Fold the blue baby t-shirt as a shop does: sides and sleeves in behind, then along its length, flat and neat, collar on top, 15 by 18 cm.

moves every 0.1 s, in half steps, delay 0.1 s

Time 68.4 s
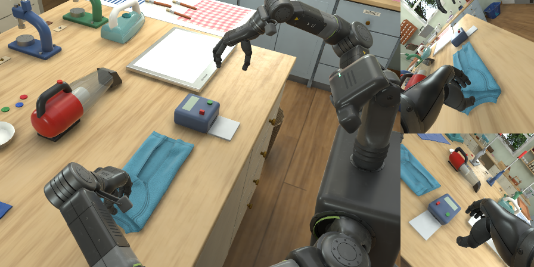C541 R536643498500600500401500513065t515507624i521587626m504587625r488588622l472590609e631624513 L464678388504600509463510407031t515477624i521431625m504430625r488429622l473428609e499646304

hold
hold
R502498498
L502498498
hold
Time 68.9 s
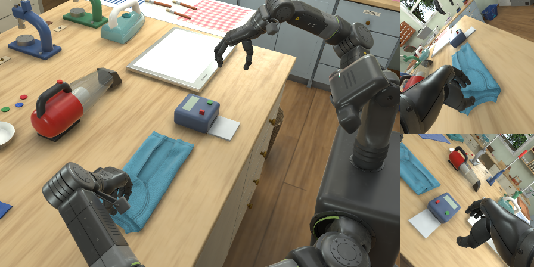C541 R537643499500600500401500513065t515507624i521587626m504587625r488588622l472590609e632624513 L464679388504599509462510408031t515477624i521431625m504430625r488429622l473428609e499646305

hold
L502498496
R500498498
hold
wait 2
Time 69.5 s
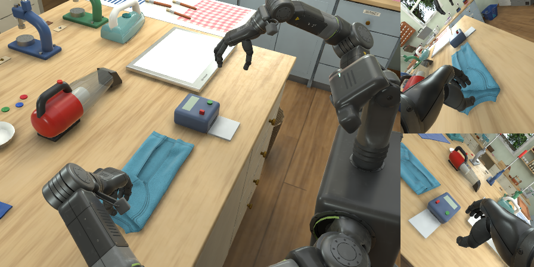C541 R537643499500600500401500513065t515507624i521587626m504587625r488588622l472590609e631624513 L464679387504599509462510408031t515477624i521431625m504430625r488429622l473428609e499646305

L500502500
L500506500
L502510500
L502514500
L502516498
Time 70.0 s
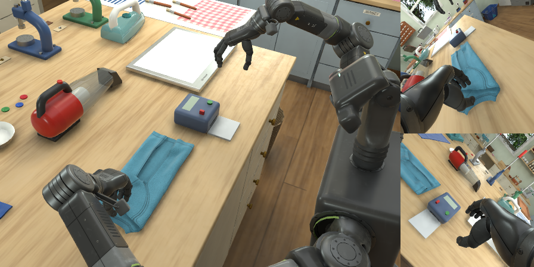C541 R537643499500600500401500513065t515507624i521587626m504587625r488588622l472590609e631624513 L464680388504599509462510408031t515477624i521431625m504430625r488429622l473428609e499647305

L502516498
L502512500
L502508500
hold
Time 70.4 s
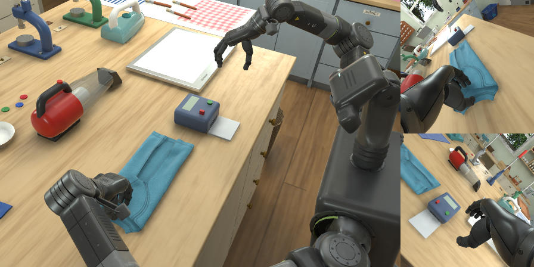C541 R537643499500600500401500513065t515507624i521587626m504587625r488588622l472590609e631624513 L464684387504599509462510408031t515477624i521431625m504430625r488429622l473428609e499648304

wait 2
L502498500
L502502500
L502504500
L502506500
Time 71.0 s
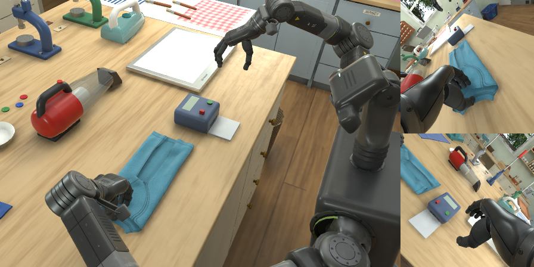C541 R537643499500600500401500513065t515507624i521587626m504587625r488588622l472590609e631624513 L464685388504599509462510408031t515477624i521431625m504430625r488429622l473428609e499649304

L502506500
L502506500
L502504498
L502506498
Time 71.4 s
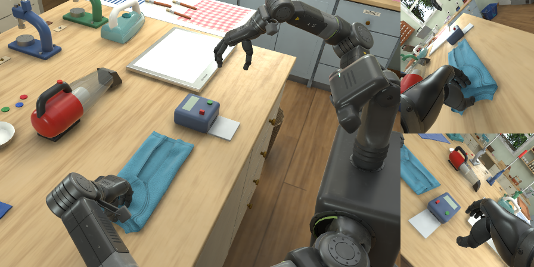C541 R537643499500600500401500513065t515507624i521587626m504587625r488588622l472590609e631624513 L464686388504599509462510408031t515477624i521431625m504430625r488429622l473428609e499649304

Li500499500
hold
hold
L502506500t500500501
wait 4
Lt500495500i500502500m500503500r500503500l500503500
L504506502t500493499i500505500m500505500r500505500l500505500
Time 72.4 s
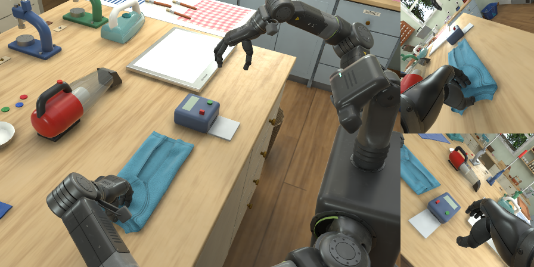C541 R537643499500600500401500513065t515507624i521587626m504587625r488588622l472590609e631624513 L464686388504599509462510408031t515476625i521430625m504430625r488429622l473428609e499649304

L504504504498500500500r500505500
L504504506496500500500t500494500i500505500m500505500r500505500l500505500
L504502504496500502500i500505500m500505500r500505500l500505500
L504504504t500497500i500505500m500505500r500505500l500505500
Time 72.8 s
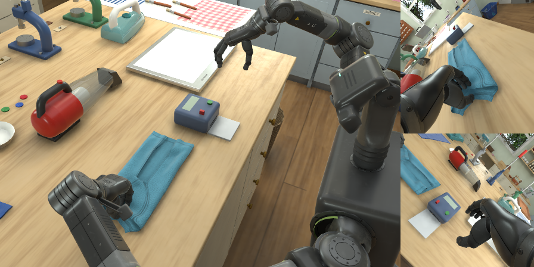C541 R537643499500600500401500513065t515507624i521587626m504587625r488588622l472590609e631624513 L464686389503600508462509408019t515470624i521435625m504435625r488435622l472433609e499649305

L504504504t500495500i500505500m500505500r500505500l500505500
L504504504t500495500i500505500m500505500r500505500l500505500
L502504504t500495500i500505500m500504500r500505500l500506500
L502506504t500495500i500505500m500504500r500505500l500506500
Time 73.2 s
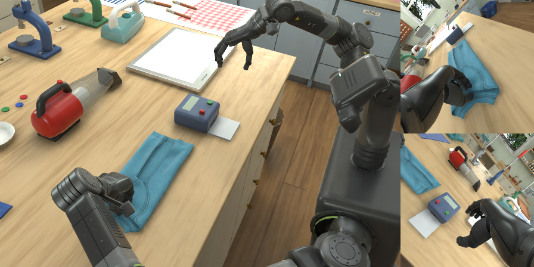C541 R537643499500600500401500513065t515507624i521587626m504587625r488588622l472590609e631624513 L465686390503600508462508408008t515465625i521441625m504441625r488441622l472439609e499649306

L504506502t500495500i500505500m500504500r500506500l500506500
Lt500495500i500505500m500504501r500506500l500506500
L502506498t500494500i500505500m500504501r500506500l500506500
Lt500493499i500506499m500505500r500506500
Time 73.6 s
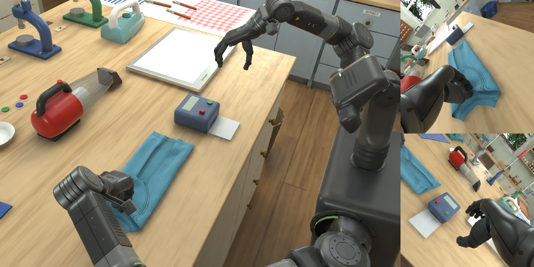C541 R537643499500600500401500513065t515507624i521587626m504587625r488588622l472590609e631624513 L465686391502600508462508408000t515461625i521447626m504446625r487448622l472446610e498649306

Lt500492499i500506499m500506500
L500506496t500495499i500504499m500501500
Lt501488496i499507498m500501499
Lt502479493i499512496m501504498
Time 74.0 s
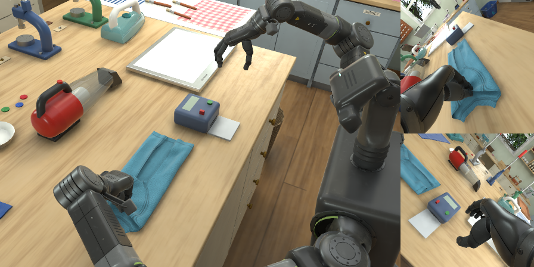C541 R537643499500600500401500513065t515507624i521587626m504587625r488588622l472590609e631624513 L465686391502600508462508408000t515460626i521449626m504451626r487453622l472451609e498649306

Lt502475491i498514494m501506497
Lm501505498
hold
Lm500505498
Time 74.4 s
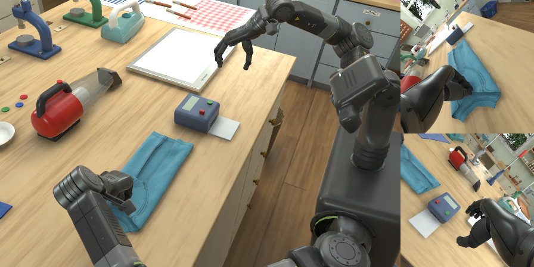C541 R537643499500600500401500513065t515507624i521587626m504587625r488588622l472590609e631624513 L465686391503600508462508408000t512457625i519448626m504451625r487454622l472451609e498649306

hold
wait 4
L500498498
L500496498498500498500t506483494i502509496m500501499r500496500l499497500
L500492496500502498500t504501499i502495500m500493500r499485501l498487501
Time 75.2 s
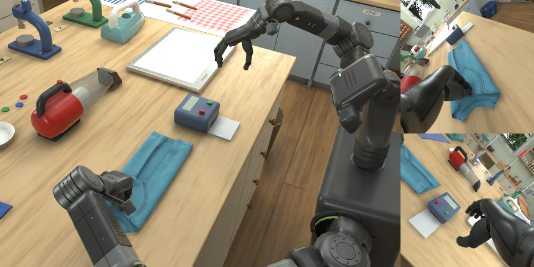C541 R537643499500600500401500513065t515507624i521587626m504587625r488588622l472590609e631624513 L465686391503600507462508408000t511459626i518449625m504451625r487454622l472451609e498649306

L502488496t504517500i503481501m499482502r500476500l499479501
L502488494502500500500t504520499i501478500m499479500r500477500l501479500
L500488492t502521499i501480500m500484500r501486499
L497490490504500498500t500510499i500491499m501491499r500494499l502493499
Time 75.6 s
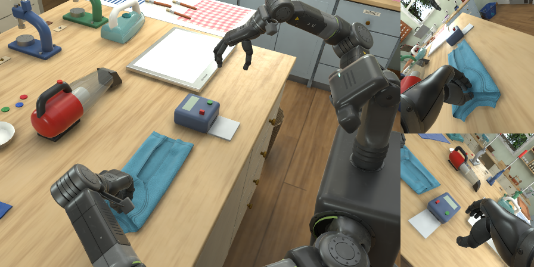C541 R537643499500600500401500513065t515507624i521587626m504587625r488588622l472590609e631624513 L465684391504600508461508408019t515470625i521435626m503436626r487432622l471432611e498649307

L497492490504500498500i500498500m501496500l501496499
L497494490504500498500r500499500
L498494492
L500498492502500500500
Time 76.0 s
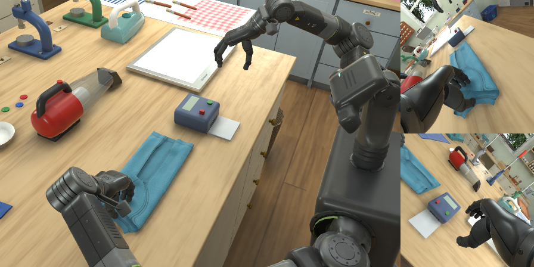C541 R537643499500600500401500513065t515507624i521587626m504587625r488588622l472590609e631624513 L464683389505599510461511408038t515480624i521426625m504427625r487427621l473424609e499649305

L499502490502500500500
L497504490
L497506490502500500500
L500506492
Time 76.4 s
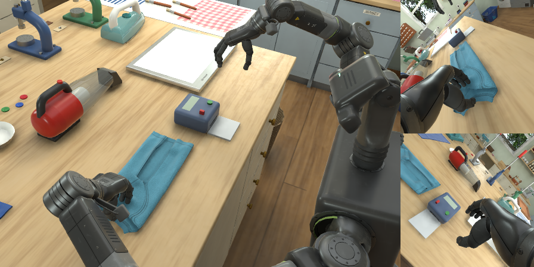C541 R537643499500600500401500513065t515507624i521587626m504587625r488588622l472590609e631624513 L464683387505599511461512409038t515480624i521427626m504427625r487426622l473424609e499649304

L500504494502500500500
hold
hold
R502498500
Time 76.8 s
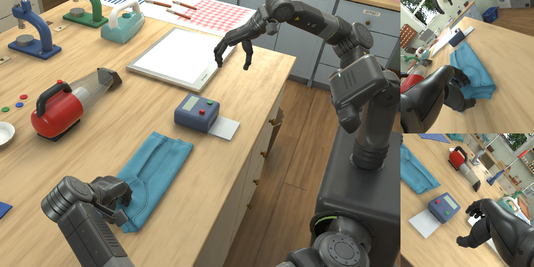C541 R537643499500600500401500513065t515507624i521587626m504587625r488588622l472590609e631624513 L463684386505599512461513409038t515480624i521427626m504427625r487426622l473424609e499650303

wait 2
L502500500
L502502500
L502506500
L502506500
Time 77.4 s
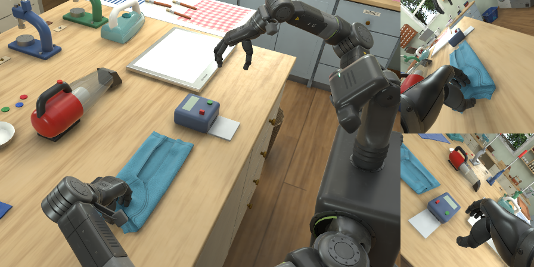C541 R537643499500600500401500513065t515507624i521587626m504587625r488588622l472590609e631624513 L463685386505599512461513409038t515480624i521427626m504427625r487426622l473424609e499650304

L502506500
L502506500
L502508500
Lt500499500
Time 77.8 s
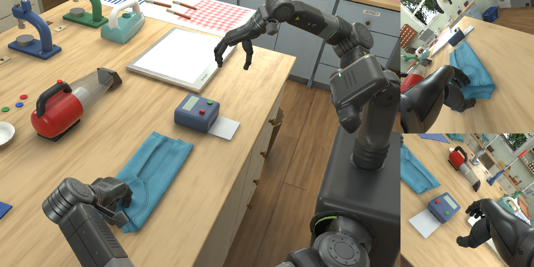C541 R537643499500600500401500513065t515507624i521587626m504587625r488588622l472590609e631624513 L463686387505599512462513409038t515480624i521427626m504427625r487426622l473424609e499651304

L502508500500500498500
hold
hold
hold
hold
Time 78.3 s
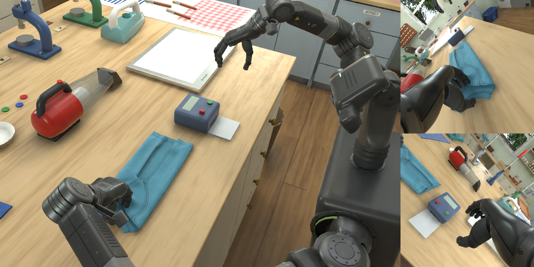C541 R537643499500600500401500513065t515507624i521587626m504587625r488588622l472590609e631624513 L463686387506599512462513409038t515480624i521427626m504427625r487426622l473424609e499651304

L502506498
Lt500498500
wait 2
L504508502498500500500t500494500i500506500m500506500r500506500l500506500
L504508504496500502500t500489500i500511500m500511500r500511500l500511500
L506508506496500502500t501495499i500503499m500501499r500506500l500507500
L506508508t501487498i500506499m500502499r500506500l500506500
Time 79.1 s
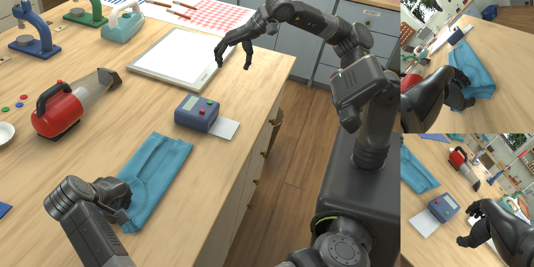C541 R537643499500600500401500513065t515507624i521587626m504587625r488588622l472590609e631624513 L464686387504599510461511408027t515476625i521433626m504434626r487433622l472431609e499651304

L504506506t502482495i500509497m500504498r500505500l500505500
L504504506502500498500
L504504506
L504506504i500504499m500502500r500502500l500502500
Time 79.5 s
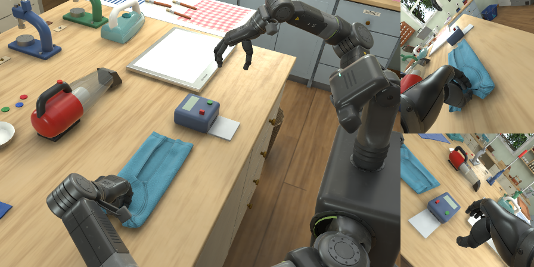C541 R537643499500600500401500513065t515507624i521587626m504587625r488588622l472590609e631624513 L464687389505599510462511408004t517459620i521441623m504438623r487439622l472437609e499651305

Lt500497500
L504506500m500501501r500502500
Li500503500m500501501l500502500
Lt500498500m500501501r500502500l500502500
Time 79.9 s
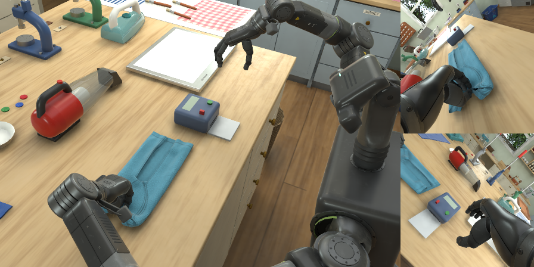C541 R537643499500600500401500513065t515507624i521587626m504587625r488588622l472590609e631624513 L465687389505599511462512408001t516457621i521443623m504440623r487441622l472439609e499651305

Lt500500501i500501500r500502500l500502500
Lt500502501i500500501m500500501r500502500l500502500
Lt500503501i500499501r500502500l500502500
Lr500502500
Lt500497499i500502500m500501501l500502500
L502508498t501491497i499505499m500503500
L502506500r500501500
Lt501491497r500501500
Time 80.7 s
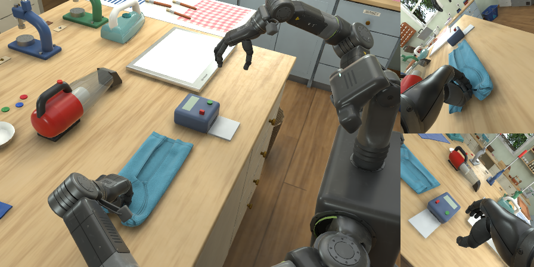C541 R537643499500600500401500513065t515507624i521587626m504587625r488588622l472590609e631624513 L465687390505599511462512408000t516459622i521445624m504442624r487445622l472443609e499651305

Li500505499m500502500r500502500l500501500
Lt501491497m500502500
Lt501491497i500506498m500503500l500501500
Lt501491497i500507498r500501500l500502500
Lr500501500
Lt502491497m500503499
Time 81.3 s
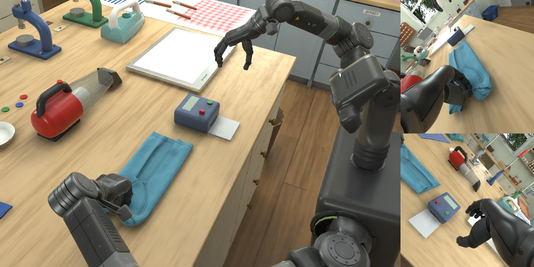C541 R537643499500600500401500513065t515507624i521587626m504587625r488588622l472590609e631624513 L465686390505599511462512408000t515456622i521446624m504444624r487447622l472445609e499651305

Lr500502500l501501500
Li499506498
Ll500501500
Lt502493497m500503499l500501500
L500498498500500500500
L502500498
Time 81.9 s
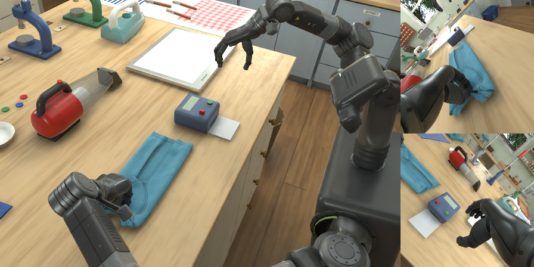C541 R537643499500600500401500513065t515507624i521587626m504587625r488588622l472590609e631624513 L465686390505599511462512408000t514454621i521447625m504446624r487449622l472447609e499651305

hold
L504494498498500500500
L504486500
L504478502498500502500
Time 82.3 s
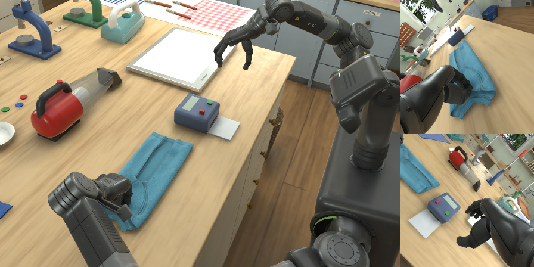C541 R537643499500600500401500513065t515507624i521587626m504587625r488588622l472590609e631624513 L465686390505599511462512408000t514454621i521446625m504447623r488449622l472447609e499651305

L504472504498500502500i500507497
L504470504
L504472504498500500500
L504476504t501509504i500499501m500498502r500501500l500501500
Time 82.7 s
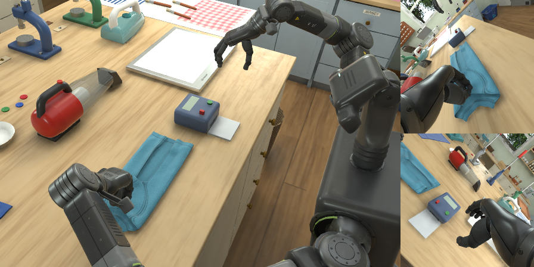C541 R537643499500600500401500513065t515507624i521587626m504587625r488588622l472590609e631624513 L465681391504599509462510408000t514454621i521446625m504447623r488449622l472447609e498649306

L502482504t501505504i500503501m500502502r500504500l500504500
Lt501503503r500500499l500499500
Lt500500501i500502499m501500500r500499500l500499500
Lt501491497i499506498m501502499
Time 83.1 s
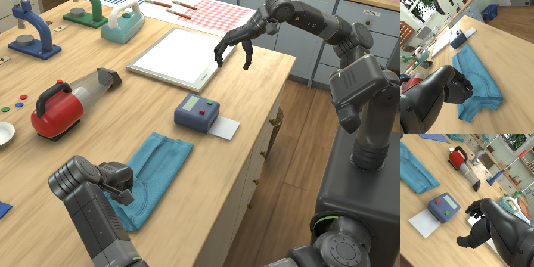C541 R537643499500600500401500513065t515507624i521587626m504587625r488588622l472590609e631624513 L466678391504600509462510408000t515459624i521447626m504447625r487451622l472449609e498647307

L502498498t501495498i499502499m500499500r500496501l499496501
L502498498498500502500t500510501i500489502m499487502r499488501l498488502
L502500496t500527501i501478501m499478501r500476501l499474501
L500502496t500530501i501472500m500475501r500474500l500476500
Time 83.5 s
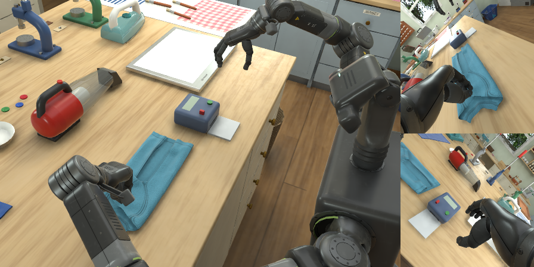C541 R537643499500600500401500513065t515507624i521587626m504587625r488588622l472590609e631624513 L466678391504600508462509408000t515458624i521446626m504446626r487446622l471444610e498647307

L500502496t500523499i500479499m501484499r501483499l501483499
L500502494i499488499m501488499r501490499l502489498
L500504494498500500500i499495499m500493499r500493499
L500506492r500495500
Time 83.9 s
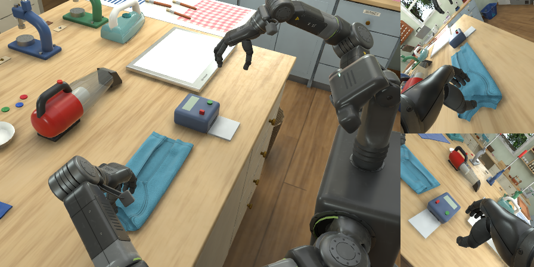C541 R537643499500600500401500513065t515507624i521587626m504587625r488588622l472590609e631624513 L465679391503600508462508408053t515488625i521419626m504421626r488421622l472419610e498648307

L500506494
L498504494
L498504494500500502500
L500504494
